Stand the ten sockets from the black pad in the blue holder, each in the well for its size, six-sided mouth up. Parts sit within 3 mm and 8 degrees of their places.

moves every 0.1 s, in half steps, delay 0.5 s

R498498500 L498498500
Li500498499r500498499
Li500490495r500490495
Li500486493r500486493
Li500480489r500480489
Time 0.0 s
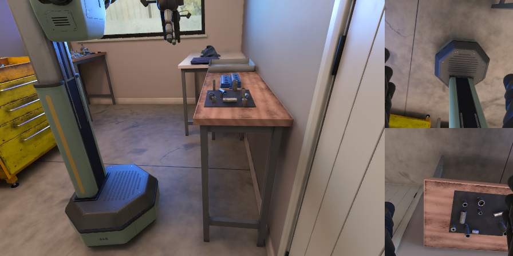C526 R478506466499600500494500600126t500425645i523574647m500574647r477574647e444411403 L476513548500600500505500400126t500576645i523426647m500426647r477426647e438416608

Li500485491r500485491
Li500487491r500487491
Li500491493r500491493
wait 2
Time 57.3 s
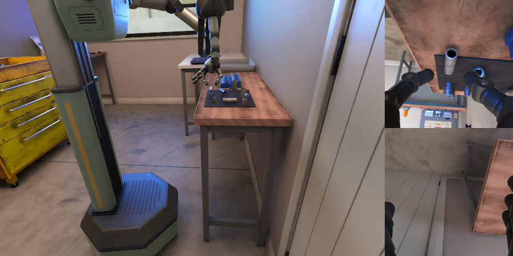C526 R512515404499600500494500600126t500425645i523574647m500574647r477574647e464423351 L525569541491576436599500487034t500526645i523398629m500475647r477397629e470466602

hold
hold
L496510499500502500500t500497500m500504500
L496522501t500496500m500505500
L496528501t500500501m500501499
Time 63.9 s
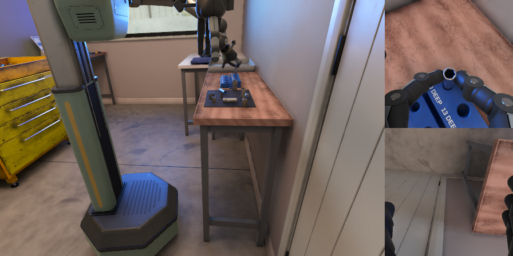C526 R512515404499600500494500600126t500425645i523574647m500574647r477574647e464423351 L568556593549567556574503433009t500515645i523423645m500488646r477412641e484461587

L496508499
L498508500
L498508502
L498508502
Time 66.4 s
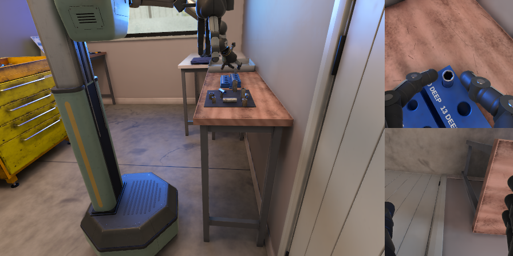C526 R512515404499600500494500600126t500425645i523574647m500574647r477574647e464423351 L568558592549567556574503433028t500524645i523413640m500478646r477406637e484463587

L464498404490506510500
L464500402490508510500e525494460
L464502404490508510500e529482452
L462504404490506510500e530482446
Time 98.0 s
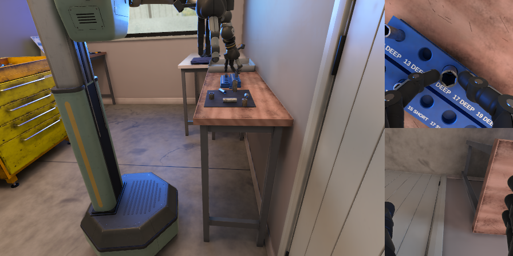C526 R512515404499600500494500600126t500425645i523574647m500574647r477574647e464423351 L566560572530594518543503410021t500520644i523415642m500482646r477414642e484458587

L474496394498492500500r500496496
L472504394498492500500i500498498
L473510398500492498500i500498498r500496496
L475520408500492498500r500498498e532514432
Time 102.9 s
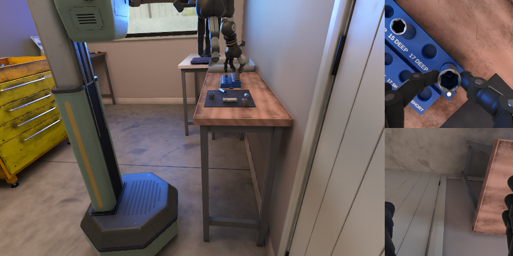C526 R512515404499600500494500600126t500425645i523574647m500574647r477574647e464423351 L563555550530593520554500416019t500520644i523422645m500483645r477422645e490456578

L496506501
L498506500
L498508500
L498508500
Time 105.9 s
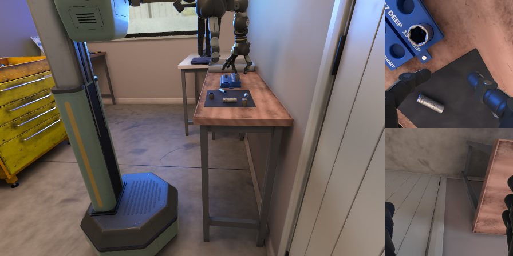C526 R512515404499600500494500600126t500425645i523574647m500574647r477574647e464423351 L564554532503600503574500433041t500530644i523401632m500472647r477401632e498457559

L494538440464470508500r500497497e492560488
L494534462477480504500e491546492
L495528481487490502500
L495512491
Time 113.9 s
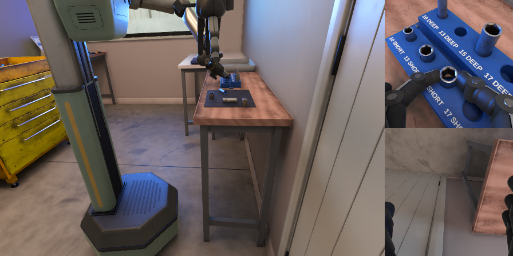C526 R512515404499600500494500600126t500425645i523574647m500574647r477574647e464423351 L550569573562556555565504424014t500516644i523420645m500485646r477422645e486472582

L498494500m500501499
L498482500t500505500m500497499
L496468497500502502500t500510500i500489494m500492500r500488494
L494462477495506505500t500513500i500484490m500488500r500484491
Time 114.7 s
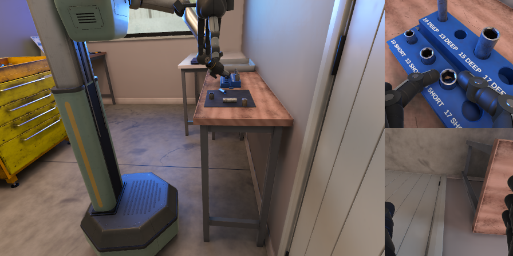C526 R512515404499600500494500600126t500425645i523574647m500574647r477574647e464423351 L550567573561557555565504424022t500520644i523420644m500481646r477422645e486472583

L491488399483524526500i500496496
L491492399483526528500i500496496
L489494399485526528500i500496496
L489496401487524528500
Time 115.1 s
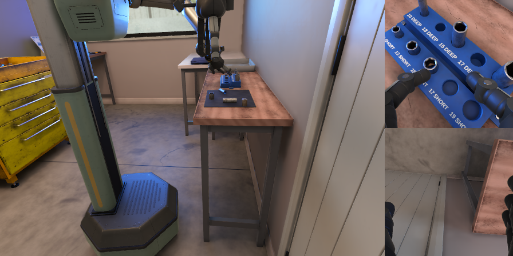C526 R512515404499600500494500600126t500425645i523574647m500574647r477574647e464423351 L548561561560567544557503418042t500530644i523402633m500471646r477405635e486466585

L491498401489524529500r500499500e528490454
L491500399491526529500i500494494
L491502397491526531500
L491504399491524531500
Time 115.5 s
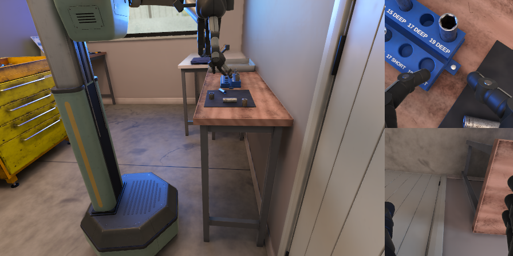C526 R512515404499600500494500600126t500425645i523574647m500574647r477574647e464423351 L546559538552582524539503408042t500531644i523402633m500471646r477398629e488461581

L491506399493526529500i500496496
L491510401497526530500
L491514401497524530500
L493516412498520526500
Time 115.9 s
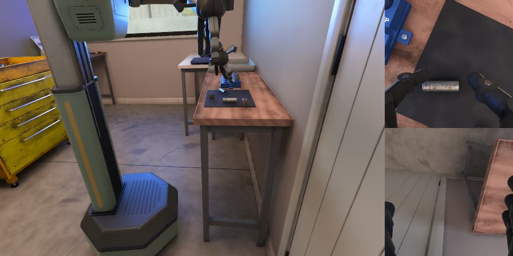C526 R512515404499600500494500600126t500425645i523574647m500574647r477574647e464423352 L544559516536593510521502402042t500531644i523402633m500471646r477397629e493460572

L494520428499518520500
L494522452500512514500i500496496
L496518477501506508500
L497510493
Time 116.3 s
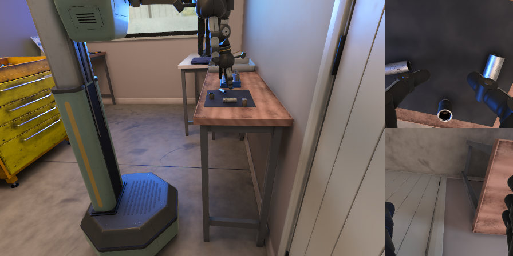C526 R512515404499600500494500600126t500425645i523574647m500574647r477574647e464423351 L542561493515599501502501400042t500531644i523401633m500471646r477397629e499461555

Li500496496
hold
hold
L498512502t500499500m500501500
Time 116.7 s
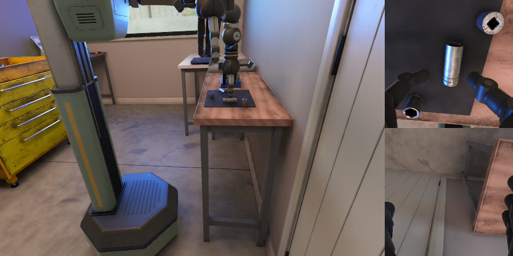C526 R512515403499600500494500600126t500425645i523574647m500574647r477574647e464423352 L541566479500600500490500400042t500531644i523402633m500471646r477397629e501465536

L498524502t500496500m500504500
L498530500t500492500m500508500
L500526500498502500500t500490500m500510500
L498520502t500489500m500511500
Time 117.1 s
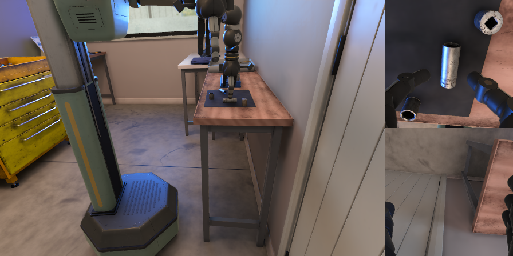C526 R512515404499600500494500600126t500425645i523574647m500574647r477574647e464423352 L540567479500600500490500401042t500531644i523402633m500471646r477397629e501466533

L497510504t500499500m500502500
Lt500491497i500497498m500514495r500502502
Lt500484494i500501500m500525489r500505504
Lt500478490i500504503m500532483r500506505
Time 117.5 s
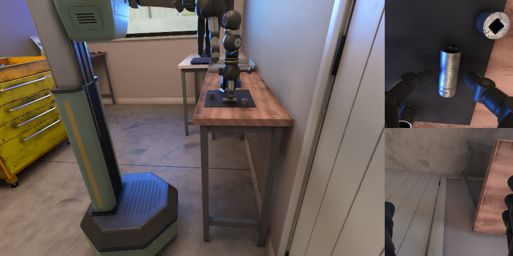C526 R512515404499600500494500600126t500425645i523574647m500574647r477574647e464423352 L541572478500600500490500401033t500526644i523402633m500476646r477397629e500469532

Lt500478490i500506505m500530484r500506505
Lt500477490i500507505m500531484r500506505
Li500507505r500506505
Li500506504r500507505
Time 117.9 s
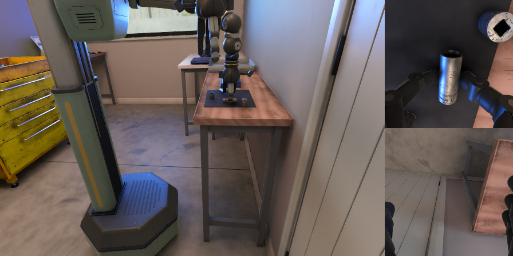C526 R512515404499600500494500600126t500425645i523574647m500574647r477574647e464423352 L541575478500600500489500401019t500520644i523401633m500483645r477398630e500471532

Li500506504
hold
L497496504t500479491m500532483r500503502
hold
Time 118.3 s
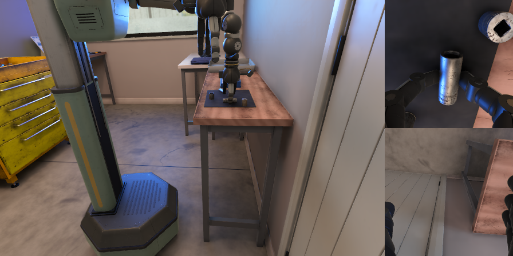C526 R512515404499600500494500600126t500425645i523574647m500574647r477574647e464423352 L541575478500600500489500401016t500518644i523408638m500484645r477405636e500471532

hold
hold
L498484502
L497468504500496500500
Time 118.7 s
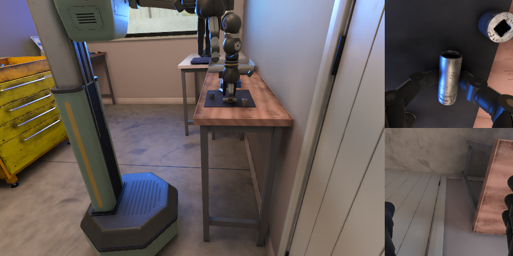C526 R512515404499600500494500600126t500425645i523574647m500574647r477574647e464423352 L541575479500600500489500401016t500518644i523414642m500484645r477411640e500471532

L496462513500480498500
L492462525500464500500
L492468533500450500500e500474533
L494478537500444500500e501480531
L492488537500442500500e501490529
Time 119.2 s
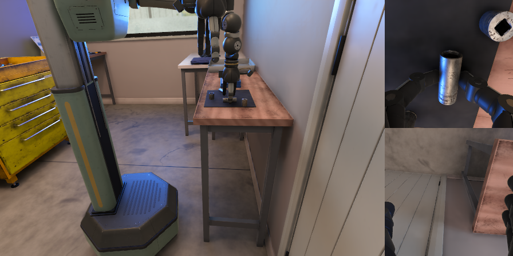C526 R512515404499600500494500600126t500425645i523574647m500574647r477574647e464423352 L540573479500600500489500401016t500518644i523415643m500484645r477413641e500470532

L491496539500442500500e499492530
L491500539500442500500
L491502539500440500500
L491508539500440500500
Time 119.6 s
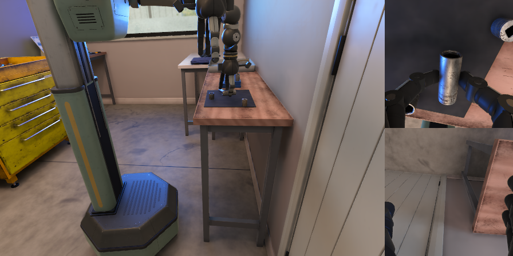C526 R512515404499600500494500600126t500425645i523574647m500574647r477574647e464423352 L540566483500600500514500401016t500518644i523415643m500484645r477413641e501465539

L492514537500444500500
L492524533500450500500
L494532525500460500500
L495532515500476500500
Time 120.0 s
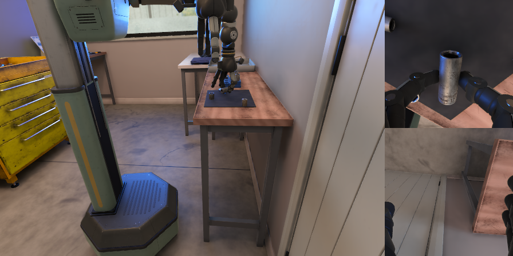C526 R512515404499600500494500600126t500425645i523574647m500574647r477574647e464423351 L539565491500600500554500416016t500518644i523415643m500484645r477413641e500464547

L497526508
L497514504
hold
hold
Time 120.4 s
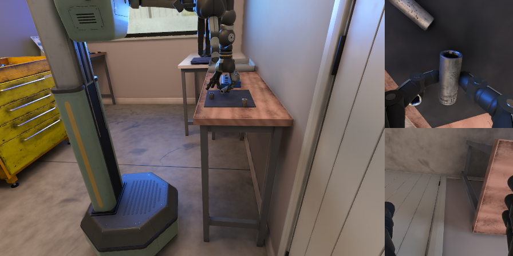C526 R512515404499600500494500600126t500425645i523574647m500574647r477574647e464423351 L537568499500600500584500445016t500518644i523415643m500484645r477413641e498468554

hold
Lt500489496m500517493
L498496502t500501500m500501500
Lm500499500
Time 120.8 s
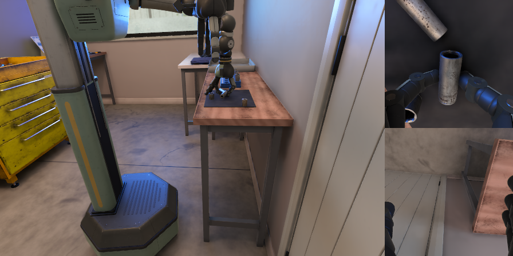C526 R512515404499600500494500600126t500425645i523574647m500574647r477574647e464423351 L537574501500600500589500454016t500518644i523415643m500484645r477413641e498472555

L498496502
L498496502t500500499
L500494502498500500500t500501500m500500499
L499492504491500503500t500505500i500499499m500496500r500499499
L501492508484500509500t500510500i500491494m500491500r500492494
L502494514471500515500t500508501i500490493r500491494
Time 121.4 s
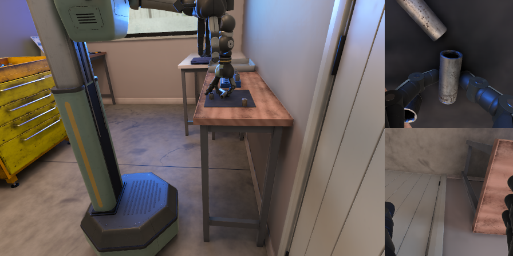C526 R512515404499600500494500600126t500425645i523574647m500574647r477574647e464423351 L537574501500600500589500454020t500520644i523415643m500482646r477413641e498472555

L505496517460500521500t500505501i500489492m500495501r500489492
L506498521453500524500i500490492m500498501r500491493
L507500519449500526500i500492493r500494494
L507500517454500522500i500494495r500496496
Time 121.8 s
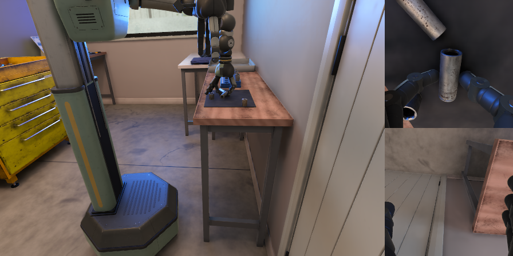C526 R512515404499600500494500600126t500425645i523574647m500574647r477574647e464423351 L537573501499600498589499454023t500522644i523415643m500481646r477413641e497472557

L504502515460500520500r500497497
L500504510471500513500
L501504506482498509500
L500500502491498505500
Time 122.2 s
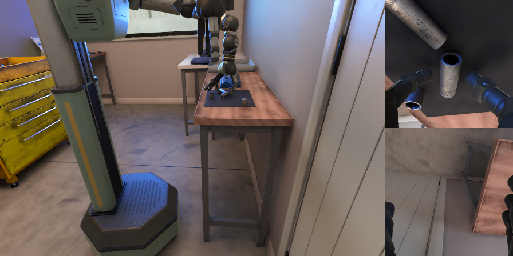C526 R512515404499600500494500600126t500425645i523574647m500574647r477574647e464423351 L538573503485595472589501454038t500529645i523403634m500473647r477402633e494475565

hold
L496498501r500496496
hold
hold
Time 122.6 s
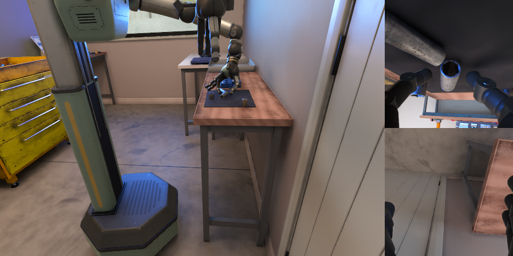C526 R512515404499600500494500600126t500425645i523574647m500574647r477574647e464423351 L540573506472579446589500454039t500529645i523397629m500473647r477401632e494480563

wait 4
L496502501500502500500t500496500m500504500r500497497
L496506501t500493500m500507500
L496506499t500490500m500510500
L494504501t500489500m500511500r500497497
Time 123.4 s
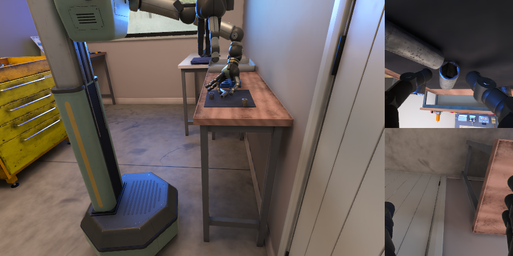C526 R512515404499600500494500600126t500425645i523574647m500574647r477574647e464423351 L540573506471577443589500454039t500529645i523397629m500473647r477400632e494481561

L496502501t500494498i500502501m500510497r500498498
Lt500485495i500506505m500521491r500501500
Lt500477490i500506505m500532483r500503502
Lt500475489i500506505m500532482r500504503
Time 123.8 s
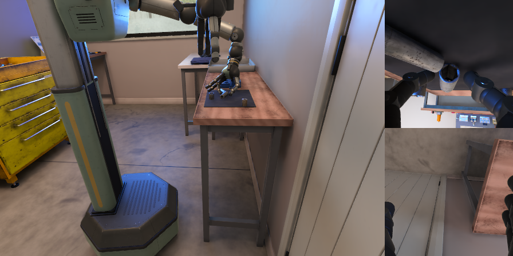C526 R512515404499600500494500600126t500425645i523574647m500574647r477574647e464423351 L540574506470577443589500454030t500525645i523397629m500477647r477401632e494482560

Li500506505m500532482r500504503
Li500506505r500502502
L494498501i500506505r500501501
L496486501t500476489i500506505
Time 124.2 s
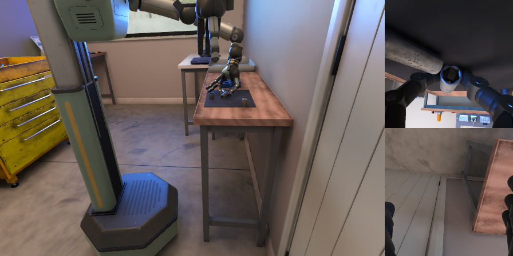C526 R512515404499600500494500600126t500425645i523574647m500574647r477574647e464423351 L540575506471577443589499454018t500520645i523401632m500485646r477404635e494482560

L497468504502500498500
L503444517512500492500t500481492i500506504m500525488r500502501
L510426534525500486500t500488496i500505503m500516494r500502501
L517420552538500480500t500486495m500518493
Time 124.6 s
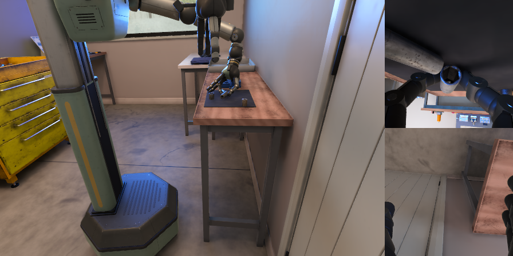C526 R512515404499600500494500600126t500425645i523574647m500574647r477574647e464423351 L540575506470577443589500454016t500519645i523403634m500485646r477410640e494482559

L524426561547500476500t500484494i500504502m500522490r500498498
L529432568551500472500t500482492i500504502m500526487e502406511
L529442570553500473500t500480491i500504502m500529484r500495497e505408493
L530448572558500471500t500478490i500504502m500532482e509416473
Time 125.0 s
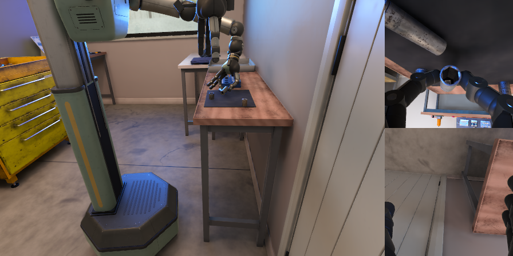C526 R512515404499600500494500600126t500425645i523574647m500574647r477574647e464423351 L541567509473581448589500454017t500519645i523410639m500485646r477413641e494478565

L529456570558500471500t500477489i500504502m500534481e511432461
L529464570556500471500i500504502e510438453
L529472570556500471500e513454445
L530482574558500471500e516478440
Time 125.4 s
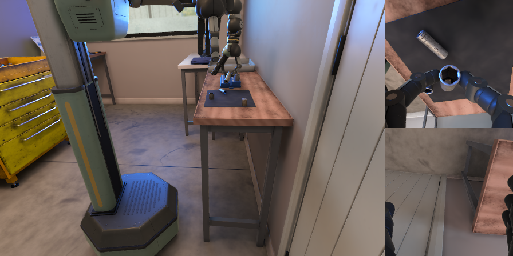C526 R512515404499600500494500600126t500425645i523574647m500574647r477574647e464423351 L547552522490597480589499454017t500519644i523415642m500484646r477417643e493461572

L528494572556498471500
L527510568553500473500
L526526561549500476500
L518544546538500482500
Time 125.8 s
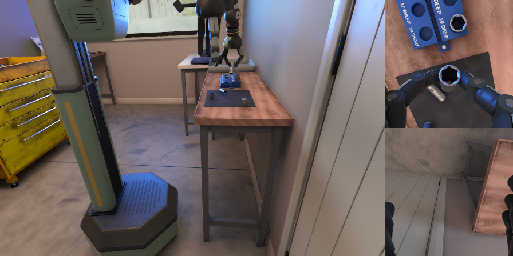C526 R512515404499600500494500600126t500425645i523574647m500574647r477574647e464423351 L554544538512597521589500454016t500518644i523420644m500484646r477412641e494445567

L511554528525500486500e515576462
L504548515514500492500e506558475
L497536508e505540485
L495518503e501520492
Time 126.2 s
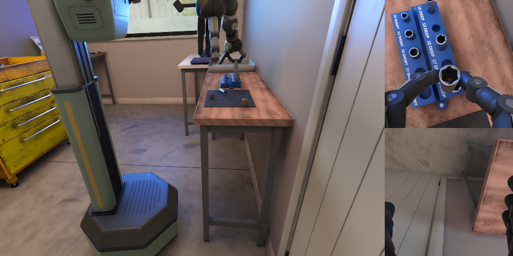C526 R512515404499600500494500600126t500425645i523574647m500574647r477574647e464423351 L561543554529577556589500454016t500518644i523420645m500484646r477412640e497443556

L496506501
hold
hold
hold
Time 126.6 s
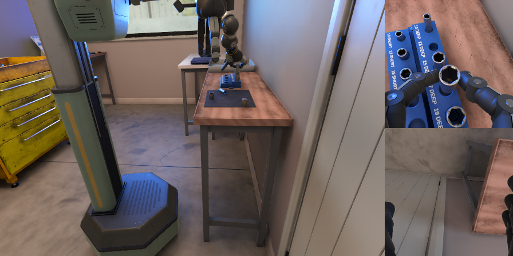C526 R512515404499600500494500600126t500425645i523574647m500574647r477574647e464423351 L564553560535564568589500454016t500518644i523420645m500484646r477412640e500455547

L498502502498500502500
L496506499497500506500
L496510499
L498510500
L498510502
L498508502
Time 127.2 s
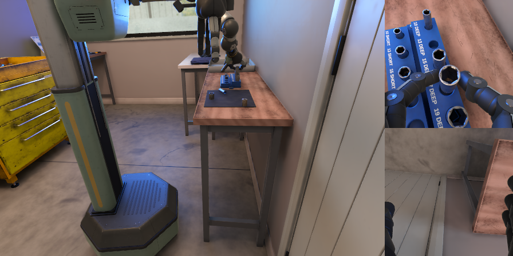C526 R512515404499600500494500600126t500425645i523574647m500574647r477574647e464423351 L564554560535564568589500454016t500518644i523420645m500484646r477412640e500458546

L498508502
L498508502
L496510501
L497508504
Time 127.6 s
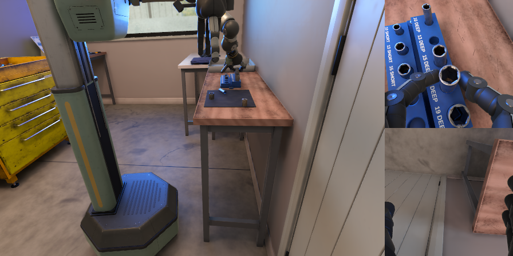C526 R512515404499600500494500600126t500425645i523574647m500574647r477574647e464423351 L564557559533566567589502454016t500518644i523420645m500484646r477412640e500459546

L497508504
L498510502
L496510499
L498508502
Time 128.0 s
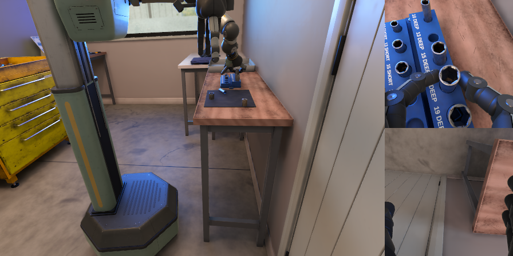C526 R512515404499600500494500600126t500425645i523574647m500574647r477574647e464423351 L564559559533566567589502454016t500518644i523420645m500484646r477412640e500461546

L498508502
L498508502
L498506502
L496502501
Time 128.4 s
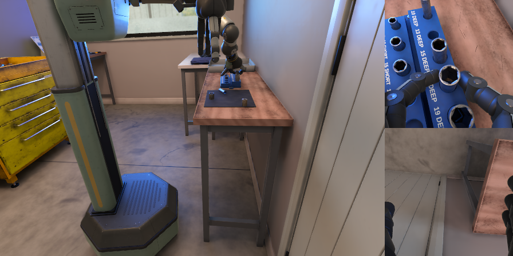C526 R512515404499600500494500600126t500425645i523574647m500574647r477574647e464423351 L564561560533566567589502454016t500518644i523420645m500484646r477412640e500462545

L496502501
hold
Lt500483493i500501500m500527487
Lt500494498m500510497
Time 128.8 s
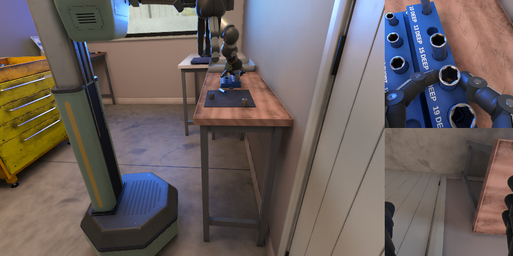C526 R512515404499600500494500600126t500425645i523574647m500574647r477574647e464423351 L564563560533566567589501454016t500518644i523420645m500484646r477412640e500464545

L496500501t500501500i500499500m500500501
Li500499500m500499500
Lt500501500
L497498504m500500499
L498494502t500503500m500498499
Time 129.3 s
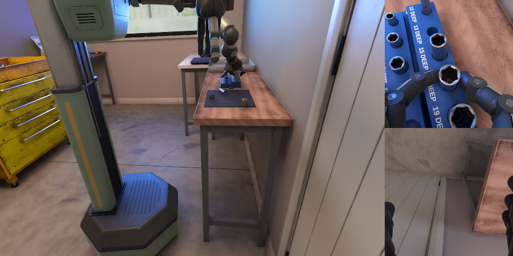C526 R512515404499600500494500600126t500425645i523574647m500574647r477574647e464423351 L564563560534566567589501454017t500518644i523421645m500484646r477412640e500464544

L498480502t500507500i500493496m500492499r500495497
L498466500t500512500i500487492m500488499r500494496
L496458487493498503500t500509500i500486492m500490500r500489491
L495460471483494507500t500505500i500487491m500495500r500491493
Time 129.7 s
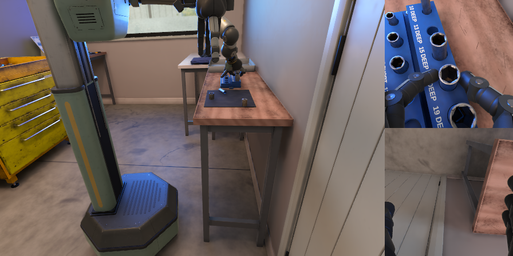C526 R512515404499600500494500600126t500425645i523574647m500574647r477574647e464423351 L564564560533566567589501454021t500520644i523420645m500482647r477412640e500464545

L494468442469490513500i500489492m500499501r500492493
L492480419458484519500i500492493r500495496
L492486407450482522500
L491492401446482521500r500496497
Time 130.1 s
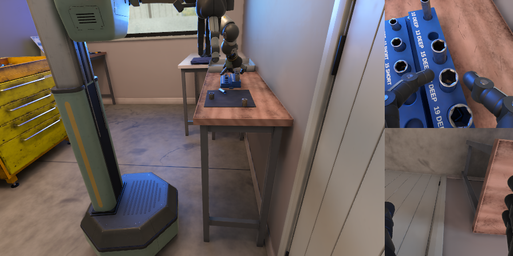C526 R512515404499600500494500600126t500425645i523574647m500574647r477574647e464423351 L564559559533566567589501454037t500528645i523412640m500473646r477408638e500461546

L488498403446482517500r500498498e500496500
L488502403444482517500e500498498
L488504403443482514500r500498498e499510508
L488508403443482513500e501530520
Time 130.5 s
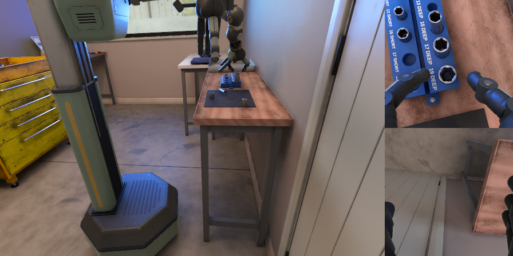C526 R512515404499600500494500600126t500425645i523574647m500574647r477574647e464423351 L562554545519584550593501462042t500531645i523399631m500470647r477400632e500455547

L488512405443484511500e496538526
L486516402441484510500e493558531
L486514404442482506500
L484520404442482504500
